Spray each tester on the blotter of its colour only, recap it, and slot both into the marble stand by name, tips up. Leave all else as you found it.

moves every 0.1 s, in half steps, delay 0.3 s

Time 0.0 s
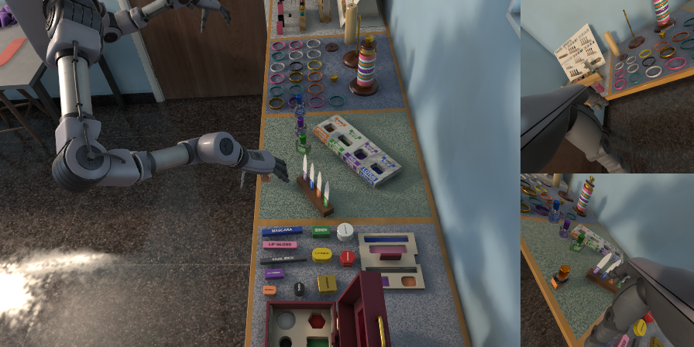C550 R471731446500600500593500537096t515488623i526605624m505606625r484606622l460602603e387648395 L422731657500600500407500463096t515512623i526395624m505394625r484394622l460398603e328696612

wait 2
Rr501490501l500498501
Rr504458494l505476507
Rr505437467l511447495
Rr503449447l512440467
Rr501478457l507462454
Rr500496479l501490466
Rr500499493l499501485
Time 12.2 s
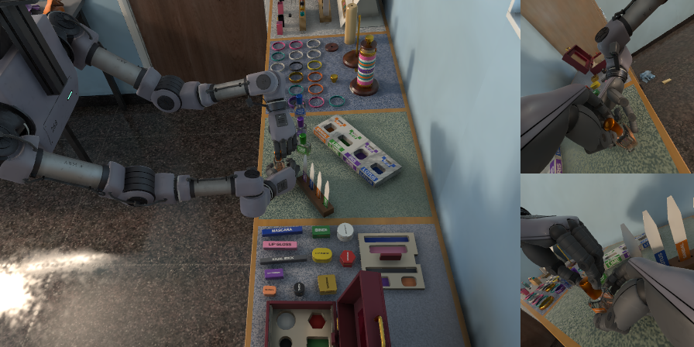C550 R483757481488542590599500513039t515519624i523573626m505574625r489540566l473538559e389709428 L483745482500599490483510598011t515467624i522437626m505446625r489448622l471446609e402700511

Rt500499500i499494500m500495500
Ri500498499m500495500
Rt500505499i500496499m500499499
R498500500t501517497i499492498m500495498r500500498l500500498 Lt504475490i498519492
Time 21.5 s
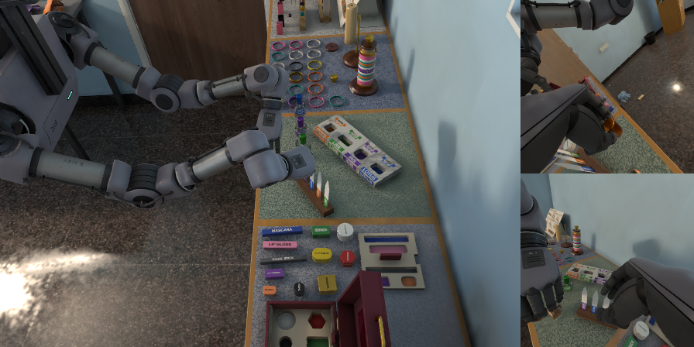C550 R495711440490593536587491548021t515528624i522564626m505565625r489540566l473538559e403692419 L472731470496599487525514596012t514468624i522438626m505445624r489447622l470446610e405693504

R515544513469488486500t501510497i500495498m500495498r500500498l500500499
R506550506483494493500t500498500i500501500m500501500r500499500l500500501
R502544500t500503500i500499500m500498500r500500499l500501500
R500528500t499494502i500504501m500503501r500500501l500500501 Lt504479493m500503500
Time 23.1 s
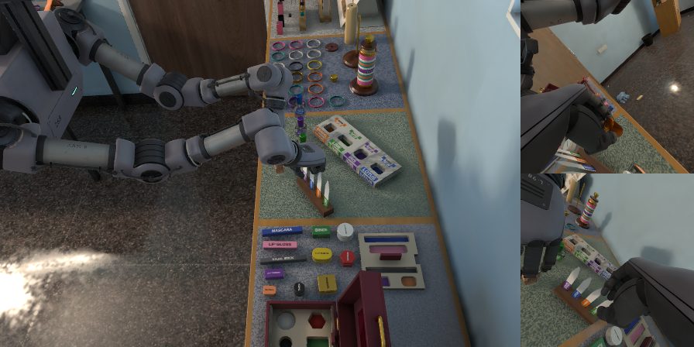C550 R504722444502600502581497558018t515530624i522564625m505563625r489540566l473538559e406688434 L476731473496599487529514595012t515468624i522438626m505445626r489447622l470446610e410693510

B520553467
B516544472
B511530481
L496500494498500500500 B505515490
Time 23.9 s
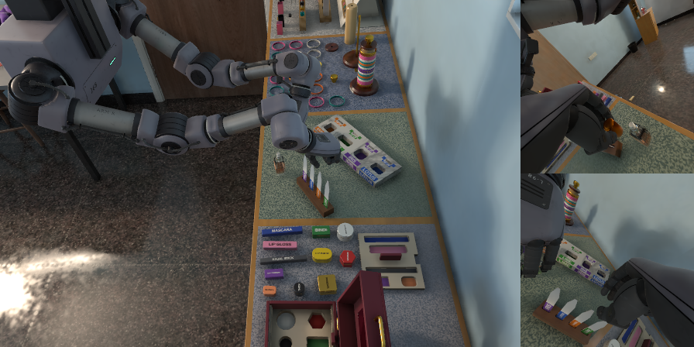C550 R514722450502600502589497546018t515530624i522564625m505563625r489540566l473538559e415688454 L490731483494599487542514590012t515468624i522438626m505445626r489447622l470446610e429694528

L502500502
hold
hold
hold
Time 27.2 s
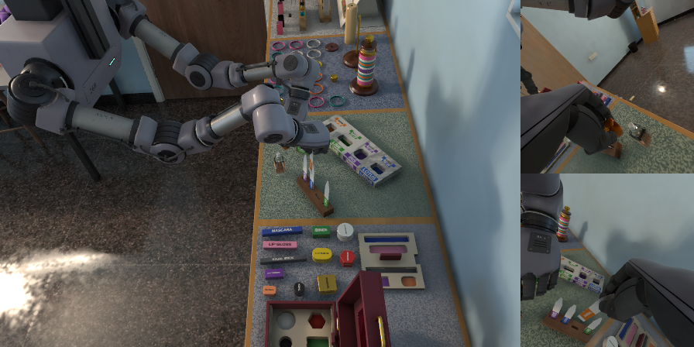C550 R505705446505598519591488539000t515540624i521552625m505550625r488541558l473538553e413691450 L490732482494599487542514590012t515468624i522438626m505445626r489447622l470446610e429694528

R404594533572524495500
R409594553570526497500r500501499l500501499
R421588568566524497500
R435578575560522496500
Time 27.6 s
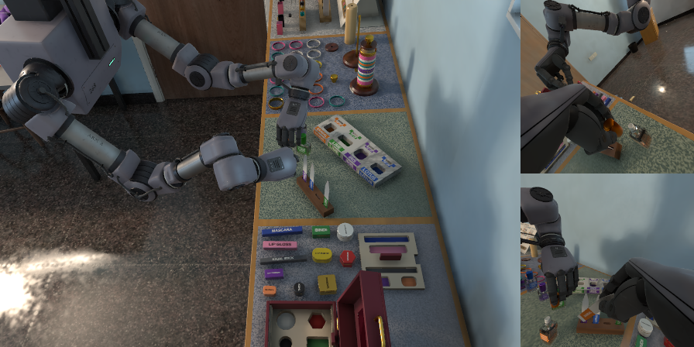C550 R483719448516575564595471510000t515540624i521552625m505550625r488542556l472539551e382722438 L489732482494599487542514590012t515468624i522438626m505445626r489447622l470446610e429694528

R456556559542516497500
R475532538524508498500
R491512515510502499500
R498506502504500500500
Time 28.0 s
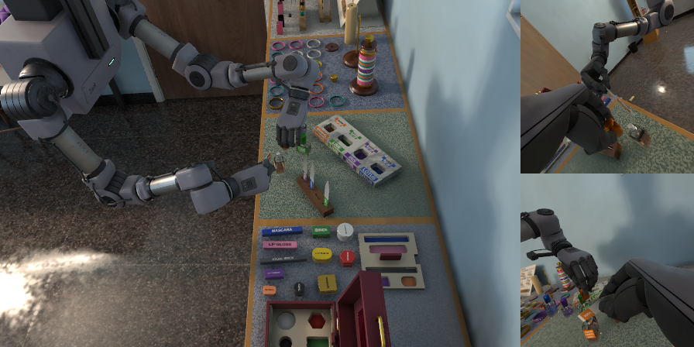C550 R471732461528547584594471485000t515540624i521552625m505550625r488543556l472540551e361731445 L489732482494599487542514590012t515468624i522438626m505445626r489447622l470446610e429694528

hold
Lt504480493i499517493m500504498
B499501499
B496508493
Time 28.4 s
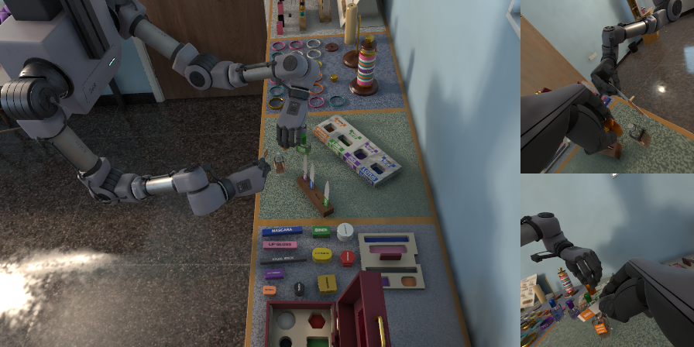C550 R469734464530541586594471481000t515540624i521552625m505550625r488543556l472540551e354733450 L489732482494599487542514590012t515468624i522438626m505445626r489447622l470446610e429694528

B490521481
B483536468
B478547458
B477549456
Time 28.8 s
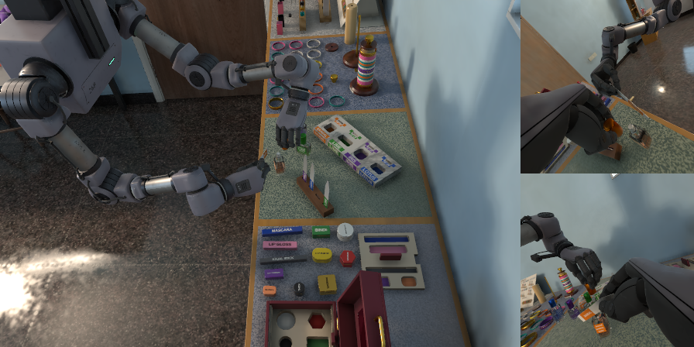C550 R468734464531541586594471480000t515540624i521552625m505550625r488543556l472540551e354733451 L489732482494599487543514589011t515468624i522438625m505445625r489447622l470446610e428694528

R500500502 B479544460
B484534469
B491519482
hold
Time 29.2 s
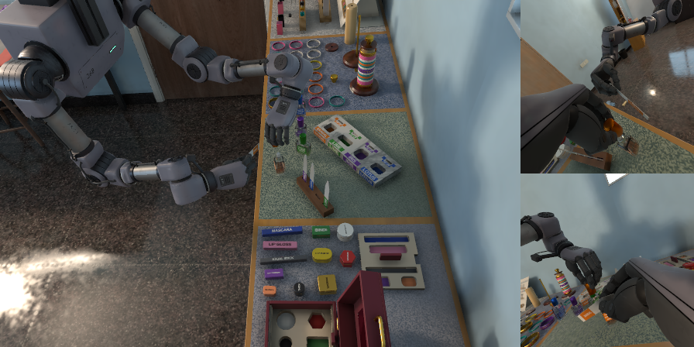C550 R457735471541541581591471469000t515540624i521552625m505550625r488543556l472540551e342733473 L480733487492599488554514583011t515468624i522438625m505445625r489447622l470446610e426694540

hold
hold
hold
hold
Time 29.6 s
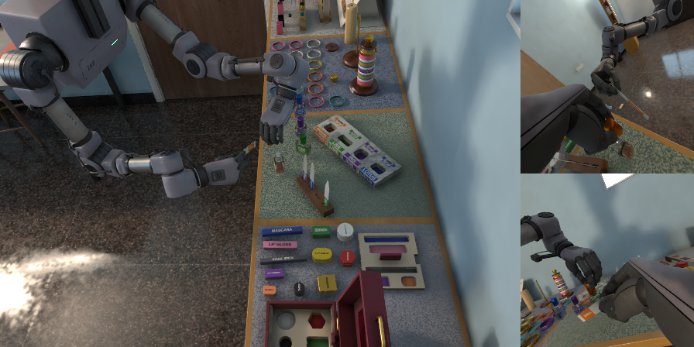C550 R454734472544541580589471466000t515540624i521552625m505550625r488543556l472540551e339733478 L478732487492599488557514581011t515468624i522438625m505445625r489447622l470446610e426694542

hold
R500502498 L500502498
R502514500 L500516500
R506528500 L500534500
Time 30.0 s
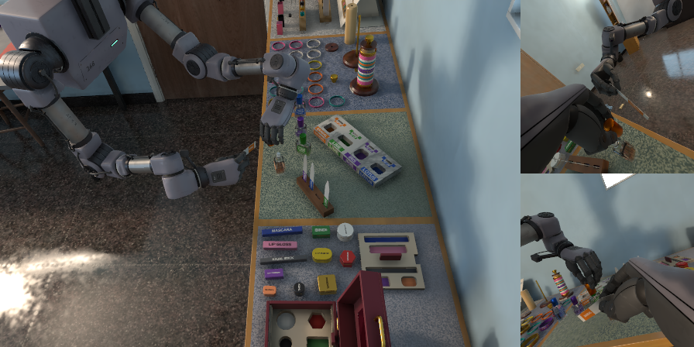C550 R454734472544541580589471466000t515540624i521552625m505550625r488543556l472540551e339733478 L478732487492599488556514581011t515468624i522438625m505445625r489447622l470446610e426694542

R512540501 L500546500
R516542501 L500544498
R514532501 L500534500
R508514499 L500522500
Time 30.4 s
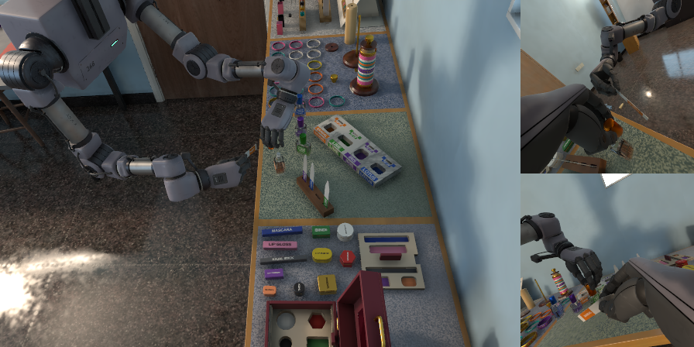C550 R456739472544541580589471466000t515540624i521552625m505550625r488543556l472540551e340733477 L478738487492599488556514581011t515468624i522438625m505445625r489447622l470446610e426694542

R502504500 L498516502502500502500
L496518502
L494520504
L494520504502500502500
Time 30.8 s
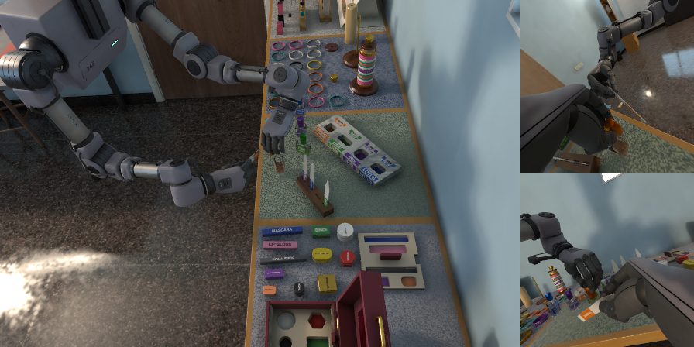C550 R458743472544541580589471466000t515540624i521552625m505550625r488543556l472540551e341733477 L478743487492599488557514581011t515468624i522438625m505445625r489448621l470446610e426694543

hold
L496514506
hold
hold
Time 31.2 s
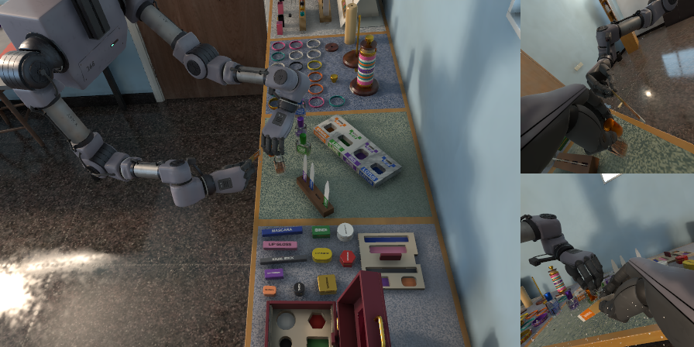C550 R458744472544541580589471466000t515540624i521552625m505550625r488543556l472540551e341733477 L478744486492599488557514581011t515468624i522438625m505445625r489449620l470446610e426694543

hold
Rt500512496m500495498 Lt503479493i499518494m500503499r500497502
R498500502
hold
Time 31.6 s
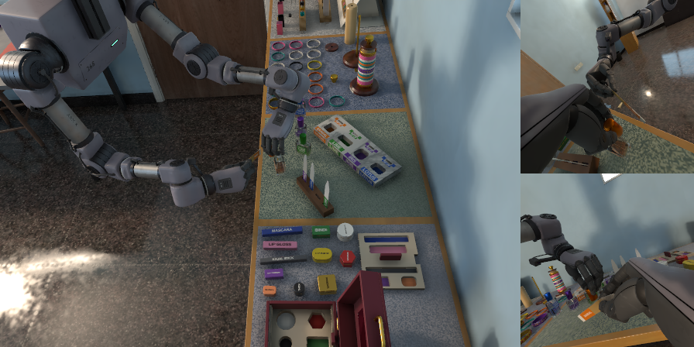C550 R458744472544541580589471466000t515540624i521552625m505550625r488543556l472540551e341733477 L478744486492599488557514581011t515468624i522438625m505445625r489449620l470446610e426694543

hold
hold
R498492502 L499502512504494504500
R498482502 L504490522504484504500
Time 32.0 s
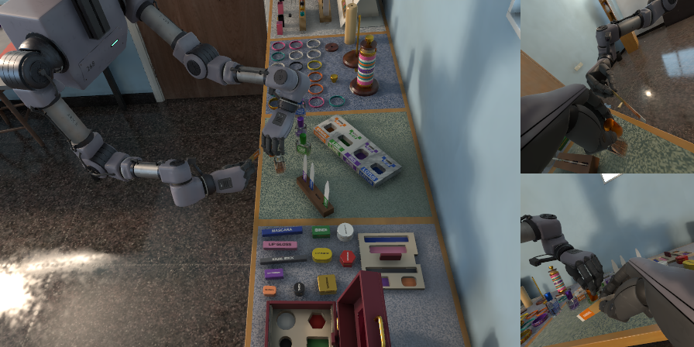C550 R458743472544541580589471466000t515540624i521552625m505550626r488543556l472540551e341733477 L478744486492599488557514581011t514468624i522438626m505445625r489448620l470446610e426694543

R498480502 L511474543504466504500
R498482502 L516460561504448502500
L521460573504436500500r500502500
R500496500 L522476579504430500500
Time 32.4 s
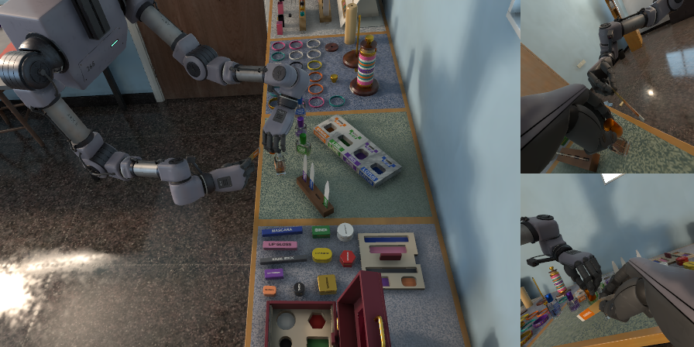C550 R457741472544541580589471466000t515540624i521552625m505550626r488543556l472540551e341733477 L479742490492599489547514587011t514468624i522438626m505445626r489446622l470446610e423700545

L522488581504430502500
L522490581502430500500
L521490577502432500500
Rm500494497 L519492569502438500500
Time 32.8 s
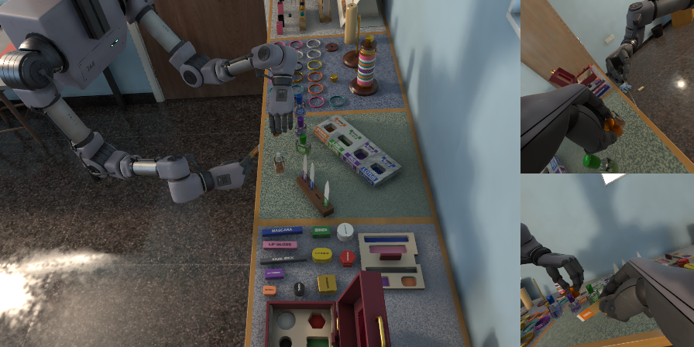C550 R457739473544541580590471466000t515540624i521552625m505550626r488543556l472540551e342733478 L483736506498599489503511599011t514468624i522438626m505445626r489447622l470446610e415714556

L514494549502456500500
L508498528502476500500
L505498512502490500500
L502500504
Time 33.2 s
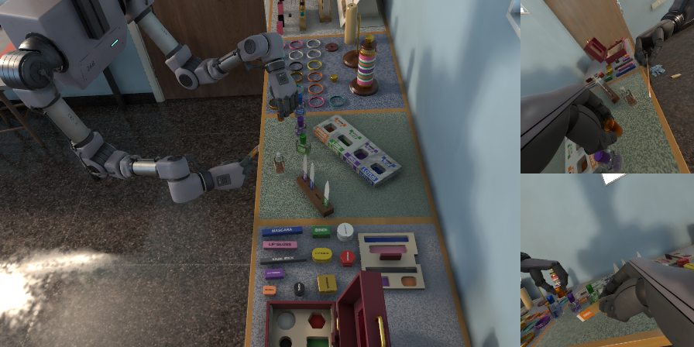C550 R457740473544541580590471466000t515540624i521552625m505550626r488543556l472540551e341733478 L487734519502599490462510592011t514468624i522438626m505445626r489448622l470446610e408721564

hold
hold
hold
hold
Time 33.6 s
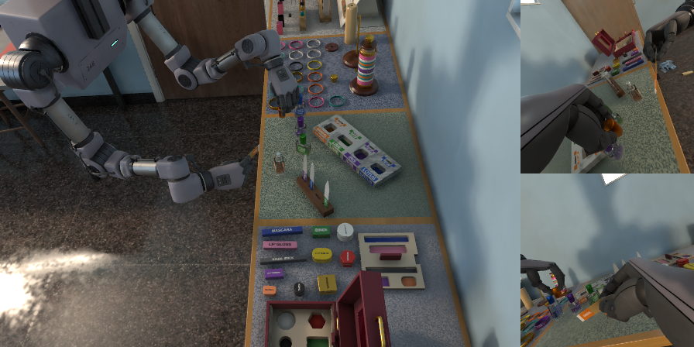C550 R457739473544541580589471466000t515540624i521552625m505550626r488543556l472540551e341733478 L488734521503600491458509590011t514468624i522438626m505445626r489448622l470446610e408721565

R502500498
hold
hold
R500500500
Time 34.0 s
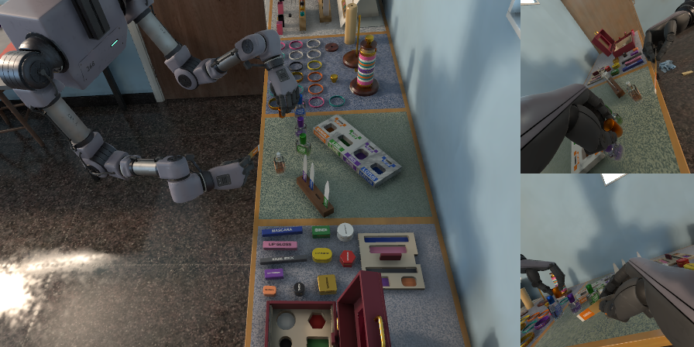C550 R457740472544541580589471466000t515540624i521552625m505550626r488543556l472540551e342733478 L488734521503600491458509590011t514468624i522438626m505445626r489448622l470446610e408721565

hold
B500499500
B503492500
B506478500
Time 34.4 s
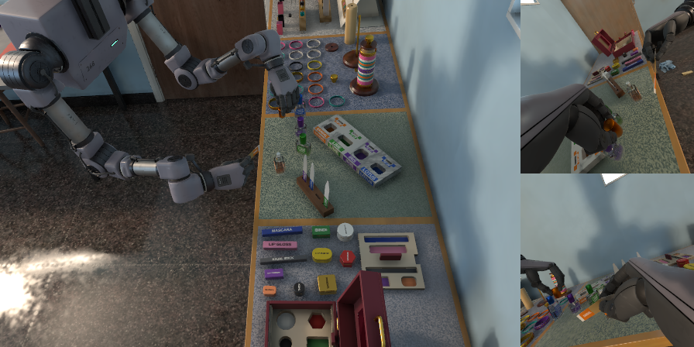C550 R457739472544541580589471466000t515540624i521552625m505550626r488543556l472540551e342733477 L488734521503600491458509590011t514468624i522438626m505445626r489448622l470446610e408721565

B511462501
B514450501
B516444501
B516443500
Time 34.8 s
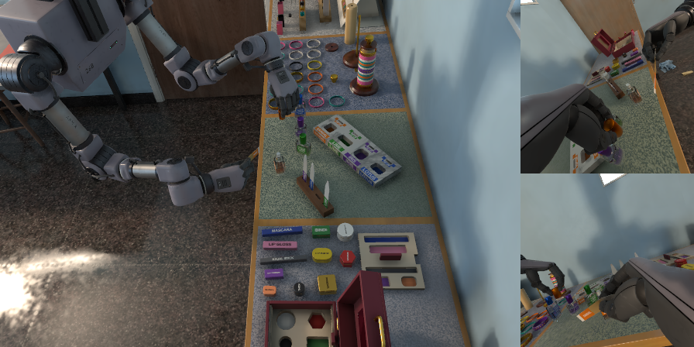C550 R457740468544541580589471466000t515540624i521552625m505550626r488543556l472540551e341733474 L487734517503600491458509590011t514468624i522438626m505445626r489448622l470446610e408721561

B515446500
B513457500
Lt505480492i498518492 B509471501
B504486501
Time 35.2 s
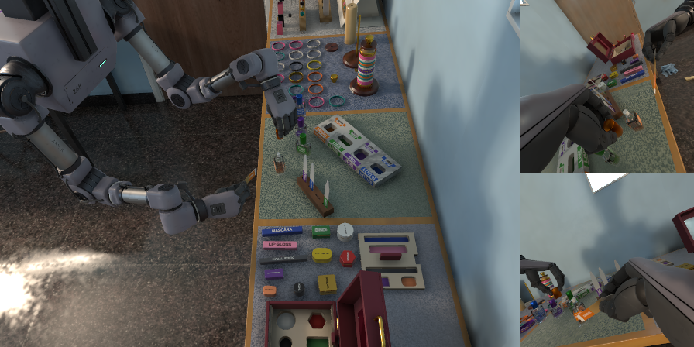C550 R454739444544541580590471466000t515540624i521552625m505550626r488543556l472540551e339733452 L484734493503600491458509590011t514468624i522438626m505445626r489448622l470446610e405721539

hold
hold
Rt502512496m500493496
hold
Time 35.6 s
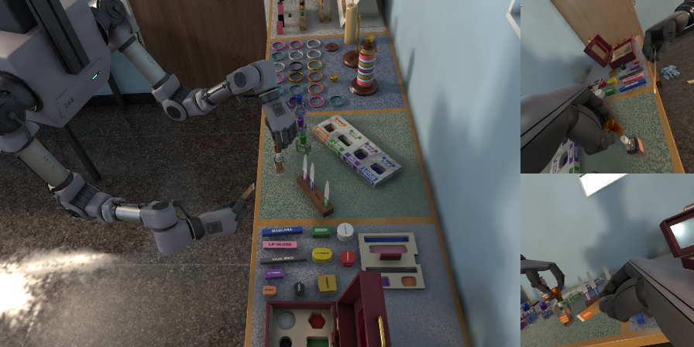C550 R453739432543541580590471466000t515540624i521552625m505550626r488543556l472540551e337733437 L483734481503600491458509590011t515468624i522438625m505445625r489448622l470446610e403721525

hold
hold
hold
hold
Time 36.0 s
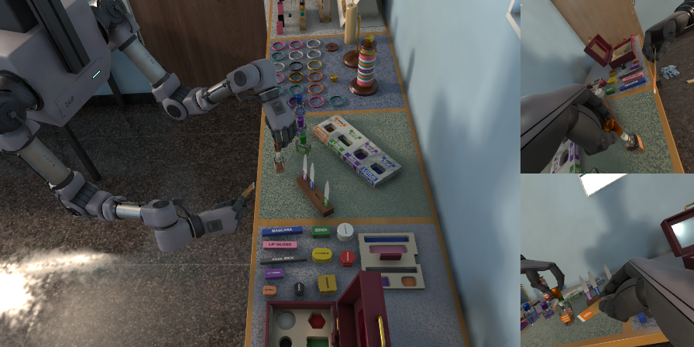C550 R453739433543541580590471466000t515540624i521552625m505550625r488543556l472540551e337733438 L483734482503600491458509590011t515468623i522438625m505445625r489448622l470446610e403721526

L500512498
L498524498
L498522500t503480493m500502499
L500512500
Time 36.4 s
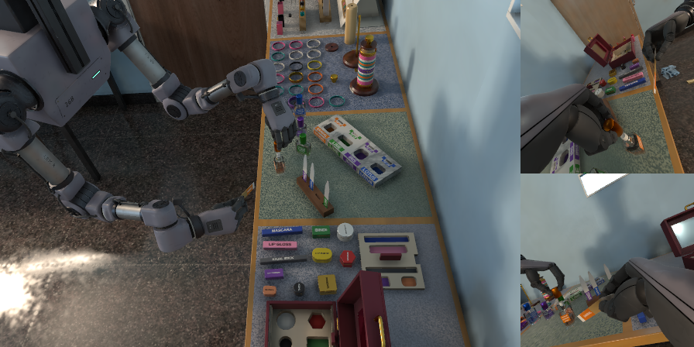C550 R453739433543541580590471466000t515540624i521552625m505550625r488543556l472540551e337733438 L483734482503600491458509590011t515468623i522438625m505445625r489448622l470446610e403721526

L502504500
L500502500
hold
hold
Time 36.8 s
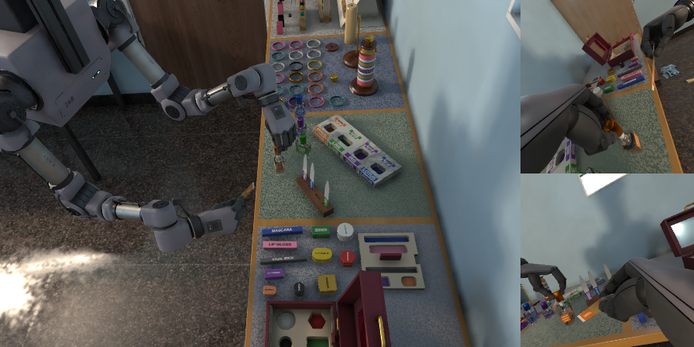C550 R453739433543541580590471466000t515540624i521552625m505550625r488543556l472540551e337733438 L483738482503600491458509590011t515468623i522438625m505445625r489448622l470446610e402722526

L500504502500500498500
L500508502
L500518502
L500528500t502485495i499514495m500502499
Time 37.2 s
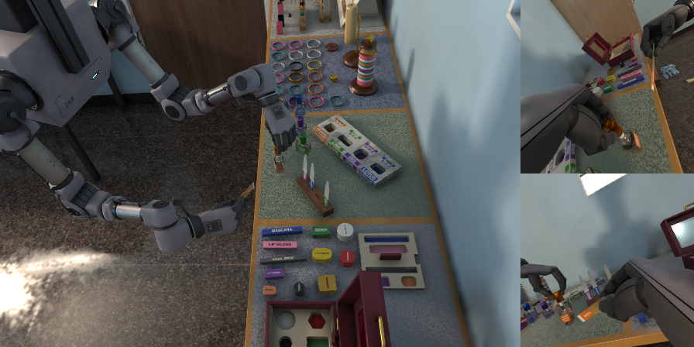C550 R453739433543541580590471466000t515540624i521552625m505550625r488543556l472540551e337733438 L483738482503600491458510590011t515468623i522438625m505445625r489448622l470446610e402722526

L500532500t501495499i500505499m500501500
L500530500t500501500i500499500m500499500
L500520500r500499500l500499500
L500510500i500499500m500499500r500498500l500498500
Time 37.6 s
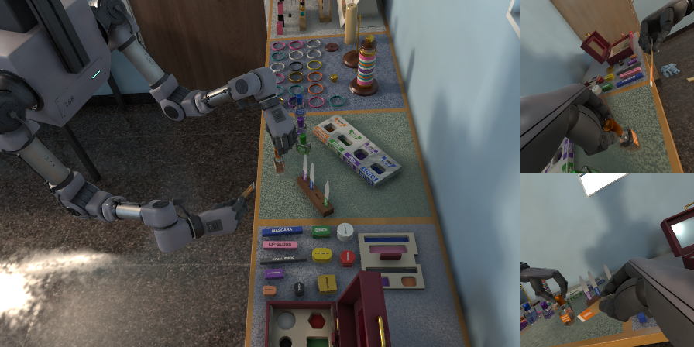C550 R453739433543541580590471466000t515540624i521552625m505550625r488543556l472540551e337733438 L483743482504600491458510590012t515469624i522438625m505445625r489448622l470446610e400723527

Lt500501500i500499500m500498500
Lt500503500i500497500m500496500r500496500l499496500
Lt500507500i501493500m500491500r499492500l499494500
L500494500t501508501i501492500m500487500r499490499l498489500
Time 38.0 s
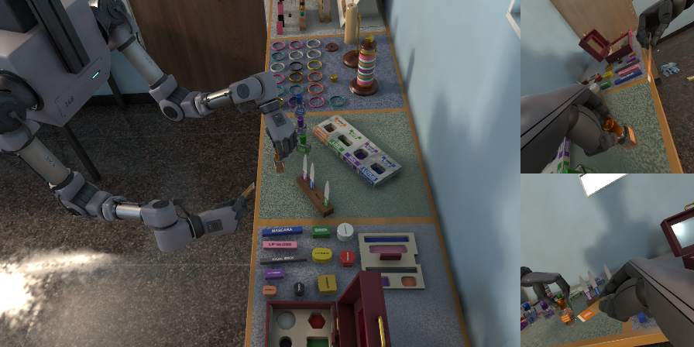C550 R453739433543541580590471466000t515540624i521552625m505550625r488543556l472540551e337733438 L483745482504600491458510590016t515470624i522436626m505444625r489446622l470444610e399724527

L500480500t500505501i500496500r499489500
Rt500512495i500495498m500494497 L500466500t500501501r499490500l498492500
L500466502498500498500t500499500i500501500l499494500
L498476506
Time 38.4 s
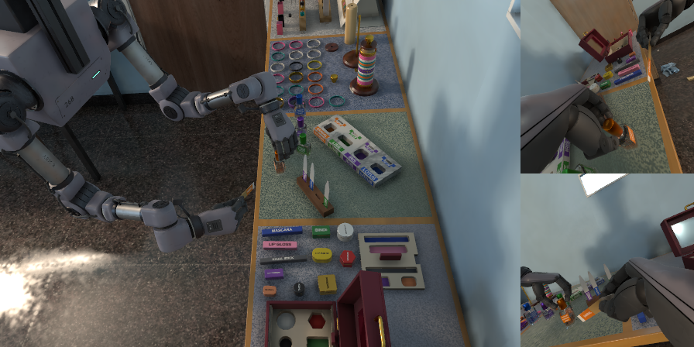C550 R453739433543541580590471466000t515540624i521552625m505550625r488543556l472540551e337733438 L483744482504600491458510590033t515478624i523429626m505431625r488436621l468434610e400724527

L495488520498500498500
L492496531496500498500
L492502531496500498500
L495506518
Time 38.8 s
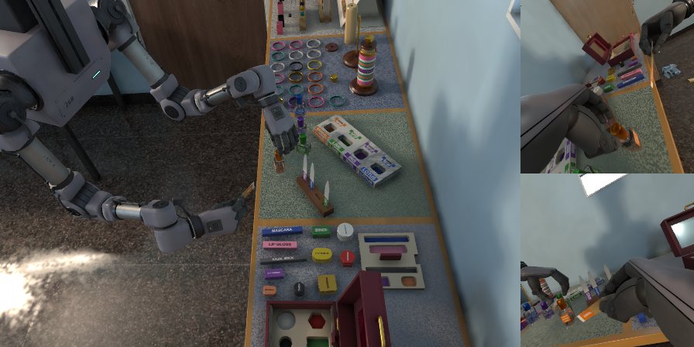C550 R453739433543541580590471466000t515540623i521552625m505550625r488543556l472540551e337733438 L483739483505599490458511590033t515477624i523429626m505429625r487429622l467429610e400723527

L498512506
L496520502500500502500
L494524504502500504500
L490530507504500506500
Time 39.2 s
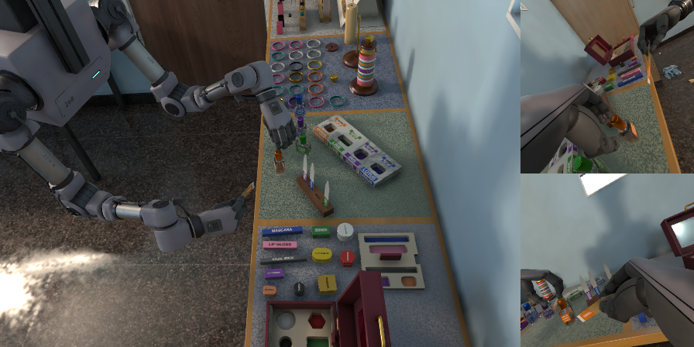C550 R453739433543541580590471466000t515540623i521552625m505550625r488543556l472540551e337733438 L482740488506599488458513590033t515477624i523429626m505429625r487429622l467428610e399725534

L488534507506500506500
L488536507508500505500i500502500
L488534507
Li500504500
